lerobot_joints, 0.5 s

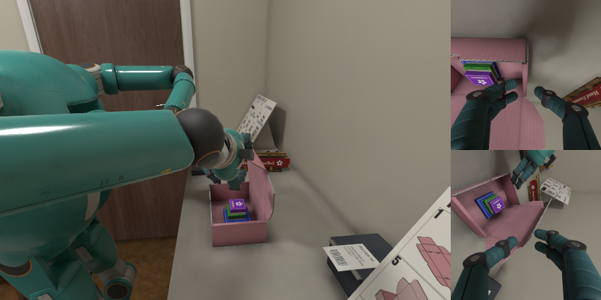R joints 56 82 -50 108 129 -34 -52, 505 -184 229, 38 78 -49, 16 47 87, 27, tips 0 -23 145, 12 22 146, -12 22 146. L joints 94 40 -94 118 45 -78 18, 465 41 96, 59 -1 -81, 2 100 0, 26, tips 0 22 145, 12 -21 147, -12 -21 146. Torso joints 481. Base. Camera 430 -646 425, 8 94 -33, 100 -9 -2
{"right_j1.pos": 55.8, "right_j2.pos": 81.8, "right_j3.pos": -50.1, "right_j4.pos": 107.9, "right_j5.pos": 128.7, "right_j6.pos": -34.0, "right_j7.pos": -52.5, "right_grip.pos": 22, "right_thumb_x.pos": 0.0, "right_thumb_y.pos": -22.7, "right_thumb_z.pos": 145.2, "right_index_x.pos": 11.5, "right_index_y.pos": 21.6, "right_index_z.pos": 146.4, "right_middle_x.pos": -11.5, "right_middle_y.pos": 22.0, "right_middle_z.pos": 146.0, "left_j1.pos": 93.7, "left_j2.pos": 39.7, "left_j3.pos": -94.3, "left_j4.pos": 118.0, "left_j5.pos": 44.6, "left_j6.pos": -78.1, "left_j7.pos": 17.9, "left_grip.pos": 21, "left_thumb_x.pos": 0.0, "left_thumb_y.pos": 22.3, "left_thumb_z.pos": 145.2, "left_index_x.pos": 11.5, "left_index_y.pos": -20.7, "left_index_z.pos": 146.6, "left_middle_x.pos": -11.5, "left_middle_y.pos": -20.7, "left_middle_z.pos": 146.3, "t1.pos": 481.1, "forward.pos": 0.0, "left.pos": 0.0, "turn_left.pos": 0.0}

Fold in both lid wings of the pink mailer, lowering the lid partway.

{"right_j1.pos": 56.2, "right_j2.pos": 80.8, "right_j3.pos": -47.6, "right_j4.pos": 104.3, "right_j5.pos": 126.5, "right_j6.pos": -42.3, "right_j7.pos": -72.0, "right_grip.pos": 22, "right_thumb_x.pos": 0.0, "right_thumb_y.pos": -23.2, "right_thumb_z.pos": 144.7, "right_index_x.pos": 11.5, "right_index_y.pos": 21.5, "right_index_z.pos": 146.3, "right_middle_x.pos": -11.5, "right_middle_y.pos": 22.1, "right_middle_z.pos": 146.0, "left_j1.pos": 96.4, "left_j2.pos": 54.0, "left_j3.pos": -96.7, "left_j4.pos": 129.5, "left_j5.pos": 34.3, "left_j6.pos": -66.8, "left_j7.pos": 6.0, "left_grip.pos": 22, "left_thumb_x.pos": 0.0, "left_thumb_y.pos": 23.4, "left_thumb_z.pos": 145.2, "left_index_x.pos": 11.5, "left_index_y.pos": -21.8, "left_index_z.pos": 146.6, "left_middle_x.pos": -11.5, "left_middle_y.pos": -21.8, "left_middle_z.pos": 146.3, "t1.pos": 480.5, "forward.pos": 0.0, "left.pos": -0.1, "turn_left.pos": 0.0}
